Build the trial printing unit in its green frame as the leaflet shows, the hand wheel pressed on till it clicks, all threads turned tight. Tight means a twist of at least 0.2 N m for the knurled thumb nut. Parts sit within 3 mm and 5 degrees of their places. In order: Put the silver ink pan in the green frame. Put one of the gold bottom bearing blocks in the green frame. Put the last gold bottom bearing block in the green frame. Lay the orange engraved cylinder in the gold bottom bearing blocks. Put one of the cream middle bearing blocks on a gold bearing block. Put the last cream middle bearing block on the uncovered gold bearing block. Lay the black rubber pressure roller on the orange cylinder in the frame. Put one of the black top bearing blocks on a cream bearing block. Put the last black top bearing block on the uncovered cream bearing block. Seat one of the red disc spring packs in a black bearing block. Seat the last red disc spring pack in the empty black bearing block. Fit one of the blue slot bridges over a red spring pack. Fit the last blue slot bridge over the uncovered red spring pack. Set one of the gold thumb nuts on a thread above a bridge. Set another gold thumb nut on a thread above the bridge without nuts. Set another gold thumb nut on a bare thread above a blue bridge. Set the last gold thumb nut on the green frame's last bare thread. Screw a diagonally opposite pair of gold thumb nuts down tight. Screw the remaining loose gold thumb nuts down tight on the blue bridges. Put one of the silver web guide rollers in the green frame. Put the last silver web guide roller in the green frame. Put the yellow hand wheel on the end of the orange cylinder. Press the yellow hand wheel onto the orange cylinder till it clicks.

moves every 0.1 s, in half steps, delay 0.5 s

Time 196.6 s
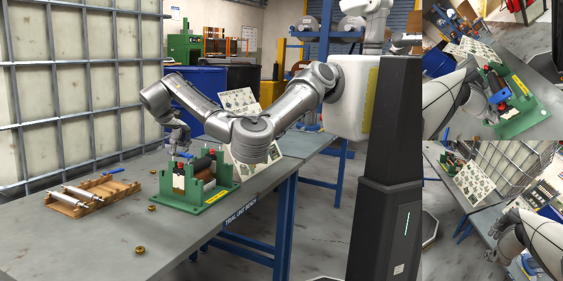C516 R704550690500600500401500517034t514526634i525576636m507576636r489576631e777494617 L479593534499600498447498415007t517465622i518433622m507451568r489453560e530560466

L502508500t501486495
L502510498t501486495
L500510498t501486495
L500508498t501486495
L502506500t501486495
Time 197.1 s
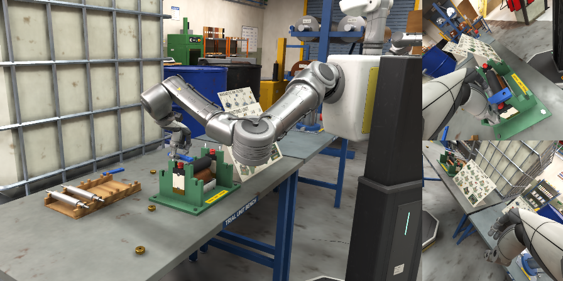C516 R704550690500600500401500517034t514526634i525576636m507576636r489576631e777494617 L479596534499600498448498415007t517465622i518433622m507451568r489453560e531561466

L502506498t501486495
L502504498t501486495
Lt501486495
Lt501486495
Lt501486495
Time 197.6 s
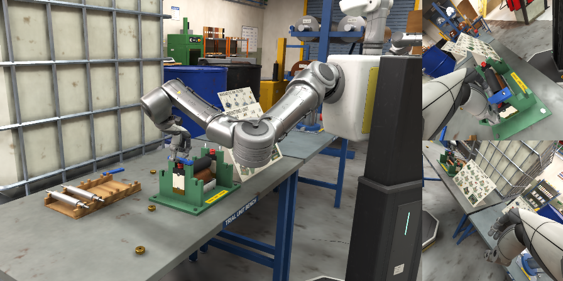C516 R704550690500600500401500517034t514526634i525576636m507576636r489576631e777494617 L479598534499600498448498415007t517465622i518433622m507451568r489453560e532562466

Lt500488496i502511495
Lt500495498i501505498
Lt500501500i500500501
Li500499500
Lt500501500
Li500499499
Lt500502500i500498500
Lt499507500i499494500m500501503r500501502
Lt499509500i499492501m500502507r500502506
Lt499506500i499494501m500502508r500503507
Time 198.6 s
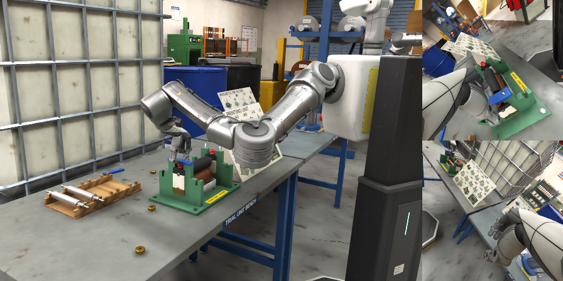C516 R704550690500600500401500517034t514526634i525576636m507576636r489576631e777494617 L479599534499600498448498415010t517467622i518432623m507451568r489453560e532563466

Lm500501508r500502507
Lm500500506r500501505
Lr500500504
L500490500r500500502
L500478500
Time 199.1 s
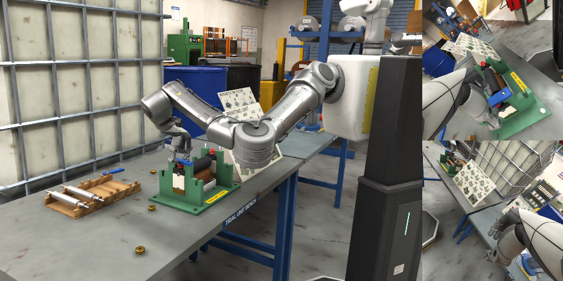C516 R704550690500600500401500517034t514526634i525576636m507576636r489576631e777494617 L479599534499600498448498415020t516474622i517424623m507453572r489455564e532563466

L494460506500502502500m500500501
L486448514t500501500i500499500
L465446533
L444454552500498500500
L424468572500492500500
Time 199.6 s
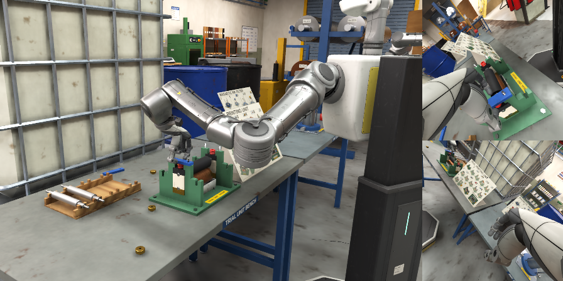C516 R704550690500600500401500517034t514526634i525576636m507576636r489576631e777494617 L479598534499600498448498415021t515475622i517423624m507453579r489456571e532563466

L409480583500484500500
L403488589502474502500
L403494589502462502500
L403500587502456502500e448472566
L403504589502452504500e452476568
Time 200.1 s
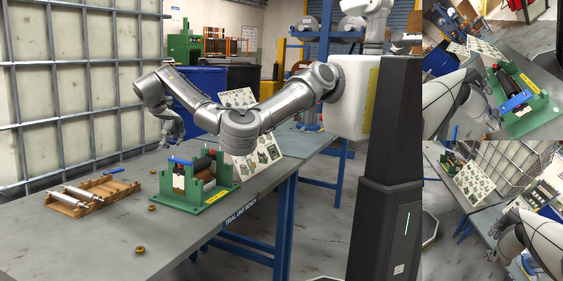C516 R704550690500600500401500517034t514526634i525576636m507576636r489576631e777494617 L470587542498600498448497415022t515476622i517422624m507453580r489456571e523556471

L403510589502450504500
L403518589504450504500
L403526587504450504500
L405534587504450504500
L411546583502448506500
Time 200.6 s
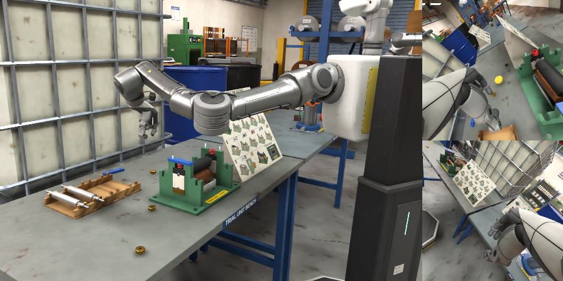C516 R704550690500600500401500517034t514526634i525576636m507576636r489576631e777494617 L445585565500600497474498403022t515476622i517422624m507453580r489456571e505548490

L415558581502446506500
L424574574502444506500
L432586564502444506500
L448596550502446506500
L465596537502450506500
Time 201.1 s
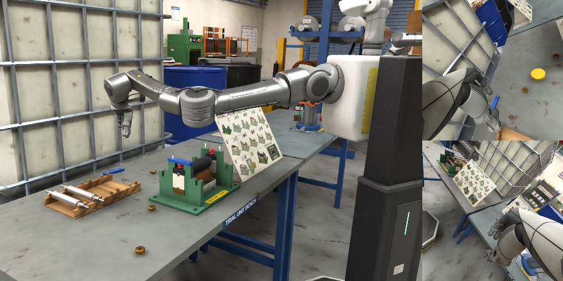C516 R704550690500600500401500517034t514526634i525576636m507576636r489576631e777494617 L421592588502600499518498402022t515476622i517422624m507453580r489456571e494548513

L481580521500462506500
L492556512500476504500
L498530504500488504500
hold
hold
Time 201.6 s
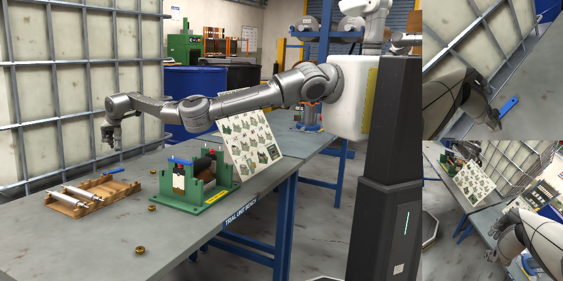C516 R704550690500600500401500517034t514526634i525576636m507576636r489576631e777494617 L403612604502600500561499421022t515476622i517422624m507453580r489456571e492558538

hold
hold
hold
L504498500
hold
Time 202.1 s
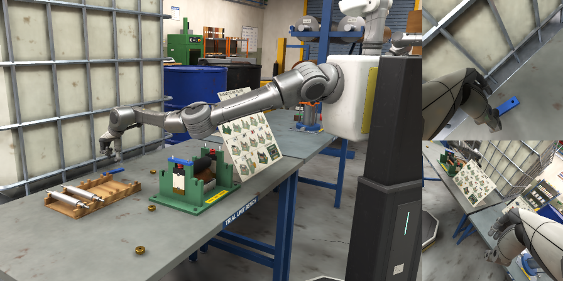C516 R704550690500600500401500517034t514526634i525576636m507576636r489576631e777494616 L401623607500600500573500432022t515476622i517422624m507453580r489456571e494565545

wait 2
L502508498
L502520498
L502538498500498498500
L502548498
L502550498
L502542498t500498500i500502500
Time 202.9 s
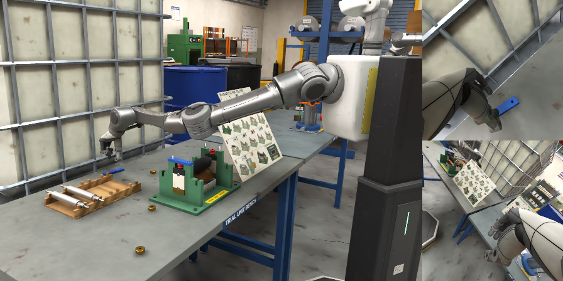C516 R704550690500600500401500517034t514526634i525576636m507576636r489576631e777494617 L401623607499600500573500431022t515476622i517422624m507453580r489456571e495565544

L502528498i500503499
L502516498t501493499i501507498m500500498r500500498
Lt500499500i500501500m500499500r500500501
L502500498t500495499i500505499m500500498r500500499
Lt499502501i499497502m500500501r500500501
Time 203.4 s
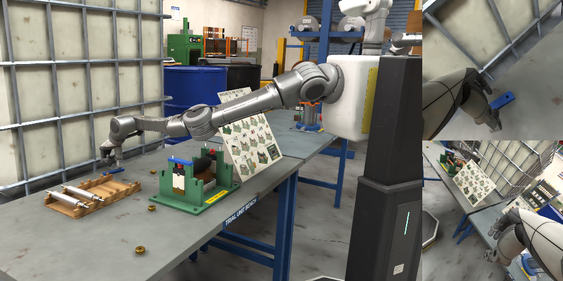C516 R704550690500600500401500517034t514526634i525576636m507576636r489576631e777494617 L401633606501600500573500432022t515476622i517422624m507453580r489456571e496568550

Lt500500501i500499502
Lt500497501i500502502r500500501
Lt501495500i501503501
Lt501495500i500504501
Lt501495500i500505500
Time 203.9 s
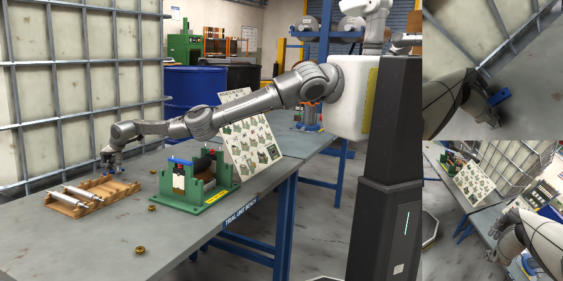C516 R704550690500600500401500517034t514526634i525576636m507576636r489576631e777494616 L401637606500600500573500432015t516471621i518428622m507453579r489456571e497569553

Lt500499500i500505500
Lt500499500i500501500
Lt501494498i501505498m500500499r500500499
Lt501487496i502511495m500500497r500500497
Lt502483494i503515493m500500496
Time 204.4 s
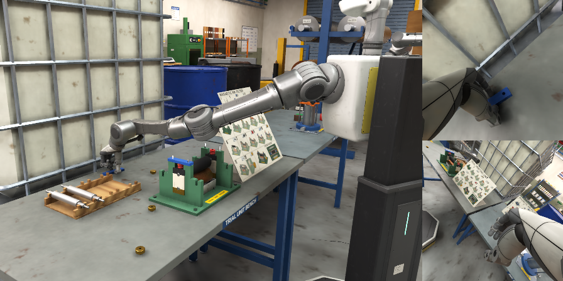C516 R704550690500600500401500517034t514526634i525576636m507576636r489576631e777494617 L401637606500600500573500432010t517468622i518430624m507453580r489456571e497569553

Lt501485495r500500497
Lt501485495m500500497r500500497
L502496498t501485495m500500497r500500497
L502490498t501485495m500500497r500500497
L502480498t501485495m500500497r500499497
L502462498t501485495m500500497r500499497
L504452498t501485495m500500497r500499497
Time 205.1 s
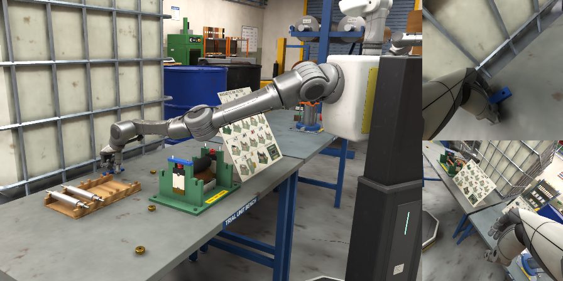C516 R704550690500600500401500517034t514526634i525576636m507576636r489576631e777494617 L401637606500600500573500432006t517465622i519432623m507453576r489456568e497569553

L504454498t501485495m500500497r500499497
L502466498t501485494m500499497
L502482500t501485494r500499499
Lt501485494i502514494m500499499r500499499
Lt501485495m500499499
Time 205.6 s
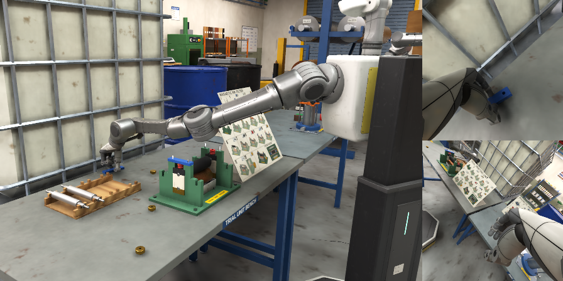C516 R704550690500600500401500517034t514526634i525576636m507576636r489576631e777494616 L401634606500600500573500432006t517465622i519432623m507453572r489455563e496569550

Lt501485495
L502494496500502500500t501485495
L504490496500508500500t501485494
L510482496502516500500t501485494
L522470495502528500500t501485494
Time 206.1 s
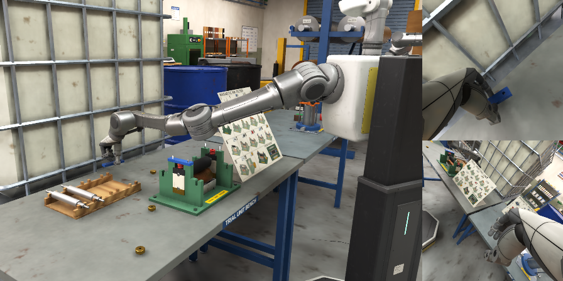C516 R704550690500600500401500517034t514526634i525576636m507576636r489576631e777494617 L401627606500600500573500432006t517465622i519432623m507452568r489454560e495567547

L538460487500540500500t501485495
L561450482500550500500t501485495
L583444475500556500500t501485495
L601442469500558498500t501485494e505470400
L613442466500556496500t501485494
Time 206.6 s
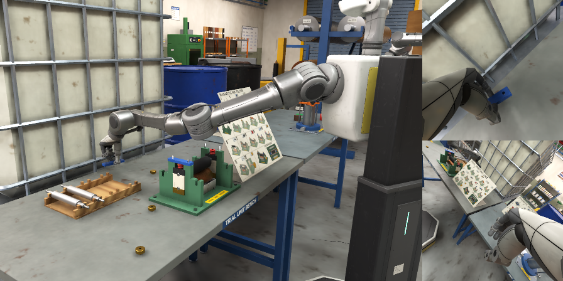C516 R704550690500600500401500517034t514526634i525576636m507576636r489576631e777494616 L402626606500600500570500428007t517465622i519432623m507451567r489454560e495566546

L619446466500552496500t501485494
L623450466500550496500t501485494
L625454464500548496500t501485495
L627456464500548496500t501485495
L627458464500546496500t501485495
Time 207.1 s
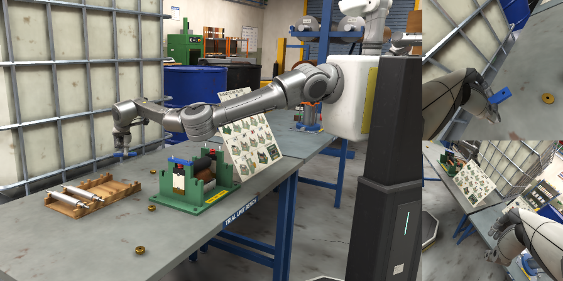C516 R704550690500600500401500517034t514526634i525576636m507576636r489576631e777494616 L418615601499600500534500406007t517465622i519432623m507451567r489454560e495562525

L627460464498546496500t501485494
L627464462498546494500t501485494
L627464462498544494500t501485494
L627466464498538496500t501485494
L627470464498528496500t501485494
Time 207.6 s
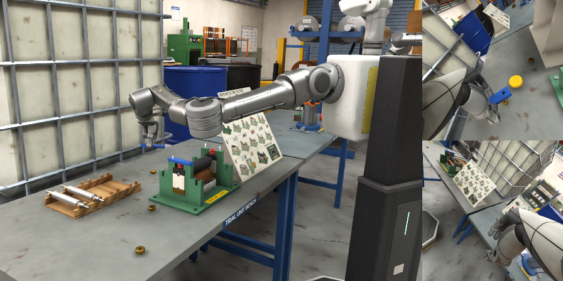C516 R704550690500600500401500517034t514526634i525576636m507576636r489576631e777494617 L448602592498600500491500400007t517465622i519432623m507451567r489454560e500553501

L621478464500518496500t501485495
L609486468t501485495
L585498475t501485495
L559510484t501485494
L530514491t501485494
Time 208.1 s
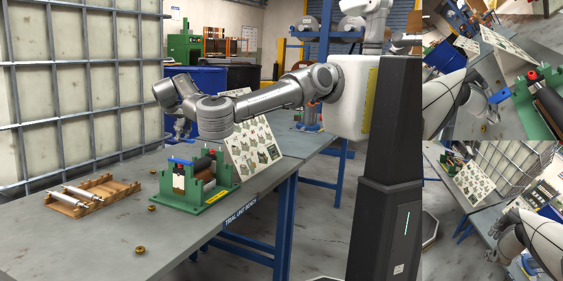C516 R704550690500600500401500517034t514526634i525576636m507576636r489576631e777494617 L480593583498600500455499411007t517465622i519432623m507451567r489454560e508551486

L512514494t501485494
Lt501485494
Lt501485495
L502498498t501485495
Lt501485495
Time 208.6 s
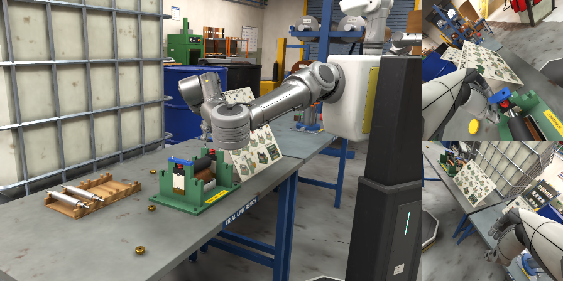C516 R704550690500600500401500517034t514526634i525576636m507576636r489576631e777494617 L504591576499600500448500415007t517465622i519432623m507451567r489454560e518555476

Lt501485494
L502498502498500502500t501485494
L502500504t501485494
L502504504498500502500t501485494
L502506500t501485495
L502506498t501485495
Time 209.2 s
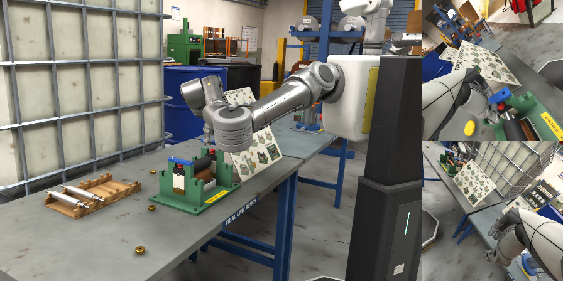C516 R704550690500600500401500517034t514526634i525576636m507576636r489576631e777494617 L506593575500600500448500415007t517465622i519432623m507451567r489454560e519556475

L500508498t501485495
L500508498t501485494
L500508498t501485494
L502508498t501485494
L502508500t501485495
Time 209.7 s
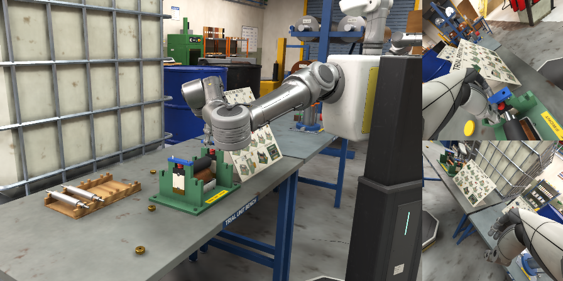C516 R704550690500600500401500517034t514526634i525576636m507576636r489576631e777494617 L506594576499600498448498415007t517465622i519432623m507451567r489454560e518555476

L502508500t501485495
L500508498t501485495
L500506498t501485494
L502504498t501485494
Lt501485494
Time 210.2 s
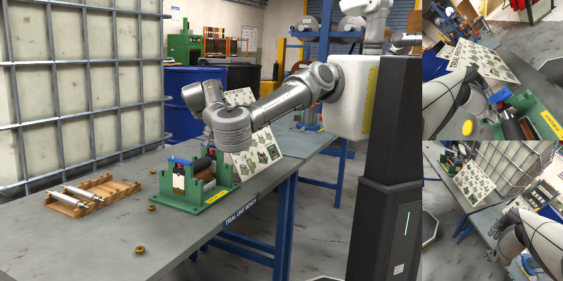C516 R704550690500600500401500517034t514526634i525576636m507576636r489576631e777494617 L506597576499600498448498415007t517465622i519432623m507451567r489454560e518556476

L502500498t501485495i502514495
Lt501485495
Lt501485495
Lt501489496i502511496
Lt500496499i500504499
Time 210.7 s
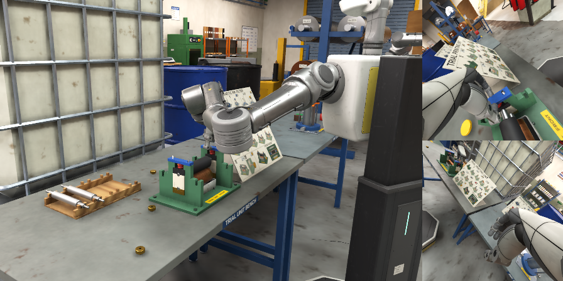C516 R704550690500600500401500517034t514526634i525576636m507576636r489576631e777494617 L506599576499600498448498415007t517465622i519432623m507451567r489454560e519557476

Lt500501500i500499500
hold
Li500499500
Lt500501500i500499500
Lt500503500i500497500
Lt499508500i499493500m500501504r500501503
Lt499509500i499492500m500502507r500501506
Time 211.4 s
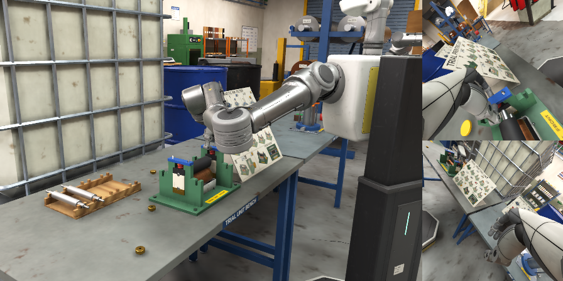C516 R704550690500600500401500517034t514526634i525576636m507576636r489576631e777494617 L506599576499600498448498415009t517466622i518431623m507451567r489454560e519557476

Lt499506500i499495500m500501509r500501507
Lm500501508r500501506
Lm500500506r500501505
Lr500501504
L500490498r500501503
L500478498
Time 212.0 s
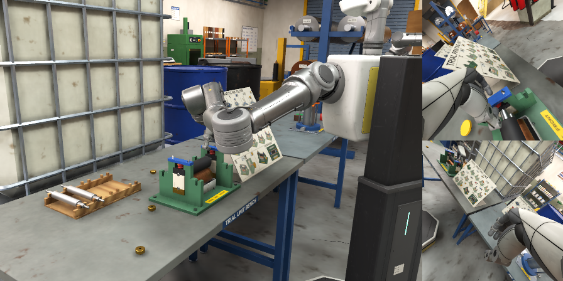C516 R704550690500600500401500517034t514526634i525576636m507576636r489576631e777494617 L506600576499600498448498415020t516474622i517423623m507453572r489455564e519557476

L500464498
L502460496
L500462498502500502500
L500470498
L500484498500500500500
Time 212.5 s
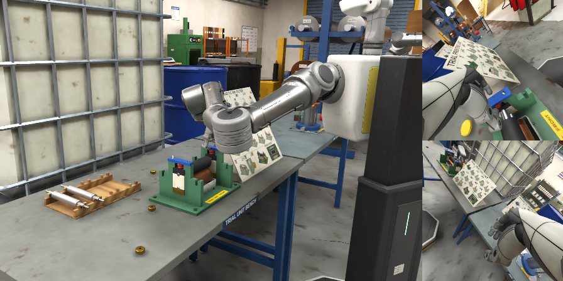C516 R704550690500600500401500517034t514526634i525576636m507576636r489576631e777494617 L506598576499600498448498415022t515475622i517423623m507453580r489456571e519557476

hold
hold
L502498498
hold
Lt499503503i500496505m499500505
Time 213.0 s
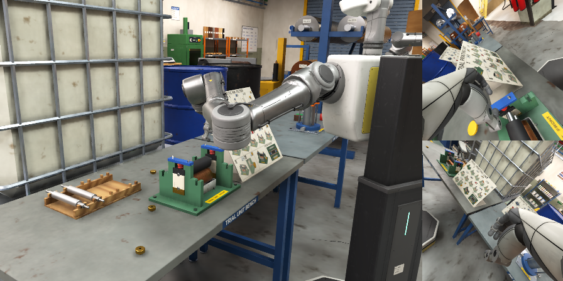C516 R704550690500600500401500517034t514526634i525576636m507576636r489576631e777494617 L506590576498600499448498415022t515475622i517423623m507453580r489457571e518554475

Lt497512510i502485511m498495524
Lt495525512i504473512m498470547
Lt495528508i505472506m501443548
Lt496523501m501445531
Li505493498m501460509
Lm501482501
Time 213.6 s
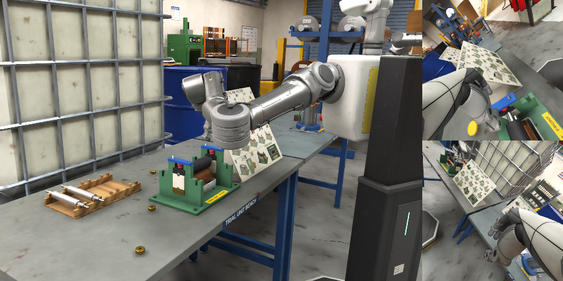C516 R704550690500600500401500517034t514526634i525576636m507576636r489576631e777494617 L506590576498600499448498415022t515476623i517422625m507453581r489457571e517554476

Li503498500
hold
L498498500t501496501i500505501m500502500
L492498502500504500500t501492501i500509501m500506500e492490504
L482498507500510500500t502490501i500512501m500509500
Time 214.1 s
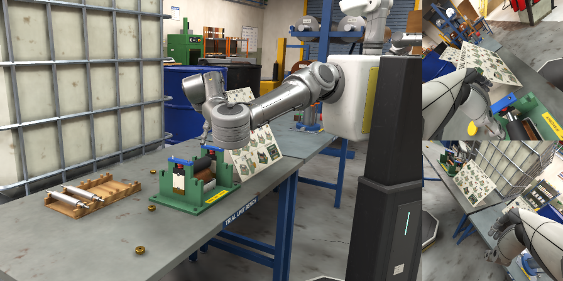C516 R704550690500600500401500517034t514526634i525576636m507576636r489576631e777494617 L506590576498600499448498415100t509508634i522389635m506395636r489457571e517554476

L461500521500516500500t502489500i500511500m500510500
L441506538502522498500t502490500i500511500m500511500
L426516560502526498500t502490500i500510500m500511500
L424526576500528500500t502490500i500510500m500511500
L435536590500528500500t502490500i500511500m500511500
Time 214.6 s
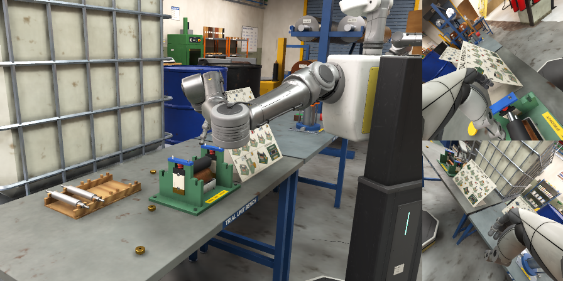C516 R704550690500600500401500517034t514526634i525576636m507576636r489576631e777494617 L505590576498600499447498415099t509506634i525393636m507390636r489457571e517553476

L457542599502526500500t502490500i500511500m500511500
L485550604502522502500t501491500i500504500m500511500
L509556604502520502500t500498500i500504500m500505500
L531560601504514502500t500498500m500504500
L545562592504510502500i500503499m500502499
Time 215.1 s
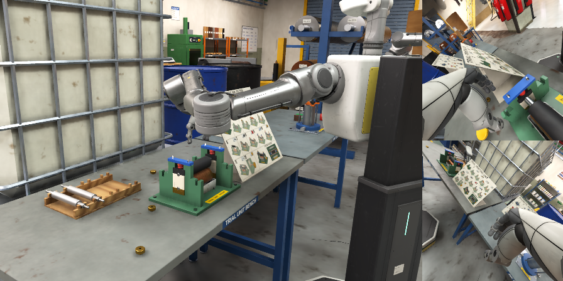C516 R704550690500600500401500517034t514526634i525576636m507576636r489576631e777494617 L490593588500600499431499427066t512490634i525410636m507406636r489457571e503548493

L548560574t500491499i500505499m500506499r500500498
L544554555t500498500i501500500m500501500r500500501
L531540533i500499500m500499500r500500501
L519526517r500500501
L508512504i500499500
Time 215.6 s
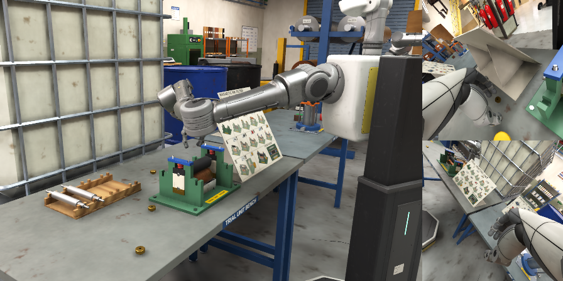C516 R704550690500600500401500517034t514526634i525576636m507576636r489576631e777494617 L487607614501600499419500442045t513481634i525420636m507419636r489457571e495559522

hold
hold
L502498498500500500500
L502500498
L502508498
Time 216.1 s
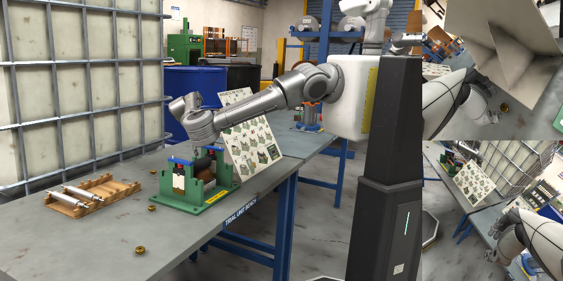C516 R704550690500600500401500517034t514526634i525576636m507576636r489576631e777494616 L496619627500600500417500444041t514478634i525421635m507421635r489457572e497569533

L502520498500498500500
L502536498
L502546498500498500500
L500548498
L502540500t500498500i500501500m500501500
L502528498t500497500
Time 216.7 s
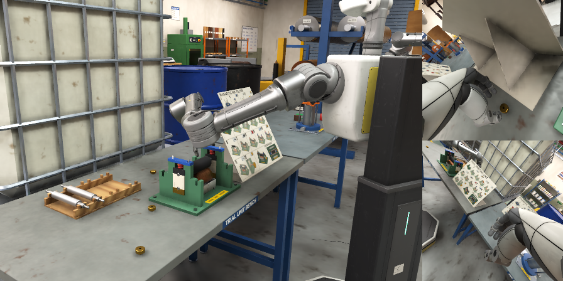C516 R704550690500600500401500517034t514526634i525576636m507576636r489576631e777494617 L496620628500600500417500444041t514478634i526421635m507420635r489457572e497570533

L500516498t501489498i499504499m500504499r500500498
Lt500499500i500502500m500502500r500500499
Lt500494499i500503500m500503500
Lt499505501i500499501m500500501r500500501
Lt500499500i500501500m500502500
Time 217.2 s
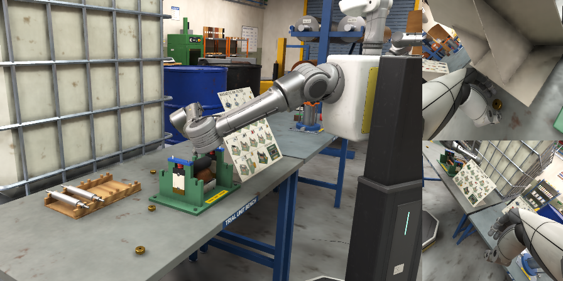C516 R704550690500600500401500517034t514526634i525576636m507576636r489576631e777494617 L496631628500600500418500442041t514478634i526421635m507420635r489457572e500575534

Lt500497501i500504500m500505500
Lt501492500i500508500m500508500
Lt501492500i500511500m500510500
Lt501491498i499505499m500504499r500500499
Lt502476491i498510496m499511495r500500497
Lt505461482i497516493m499516491
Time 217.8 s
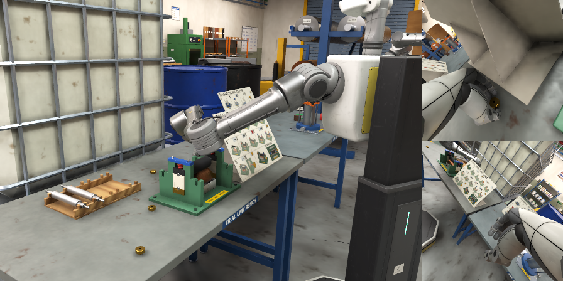C516 R704550690500600500401500517034t514526634i525576636m507576636r489576631e777494617 L496633628500600500418500442034t515473634i525423635m507424635r489457571e500576534

Lt505461481i498519493m499519491r500500497
Lt504462481i497521492m499520490r500500497
Lt504462481r500500497
L502492498t504463482m500520491r500500497
L502484498t504464483m501518492r500499497
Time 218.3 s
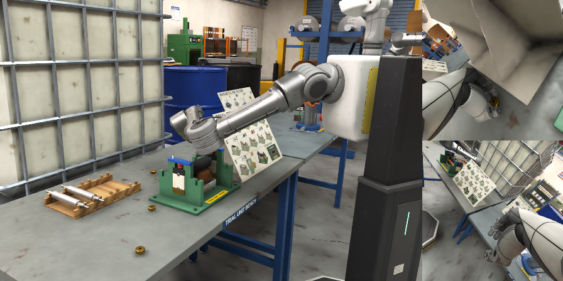C516 R704550690500600500401500517034t514526634i525576636m507576636r489576631e777494617 L496633628500600500418500442018t516466634i525431635m507431635r489456570e500576534

L500472498t503465483i498520493r500499497
L500460498t503467484i498519493m499517492r500499497
L500456498t502468486i498518494
L500464500t502470487i498517495m499516493r500499498
L500476500t502471487i498516494m499515493
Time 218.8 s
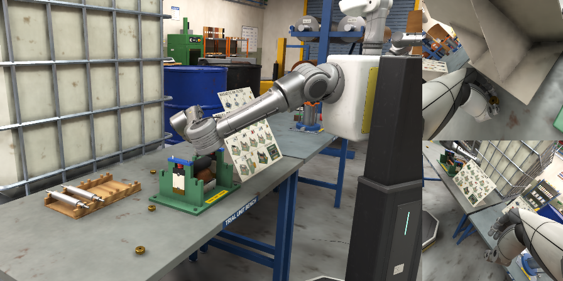C516 R704550690500600500401500517034t514526634i525576636m507576636r489576631e777494617 L496633628500600500418500442016t516463633i524431635m505432634r489456565e500576534

Lt502472488i498516494r500498499
Lt501473489i498515495m500514494
Lt501473489
Lt501472489
Lt501472489
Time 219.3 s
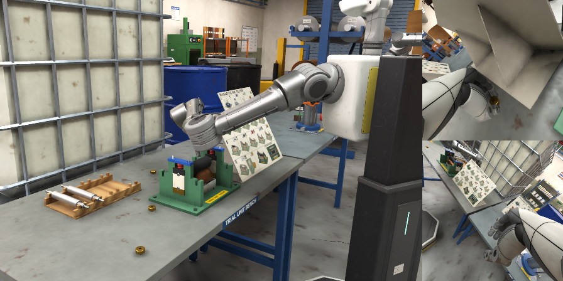C516 R704550690500600500401500517034t514526634i525576636m507576636r489576631e777494617 L496625628500600500418500443016t516464633i525431635m507432635r489455561e498572533

Lt501473489
L500498498t501473489
Lt501473489
Lt501473489
Lt501473489
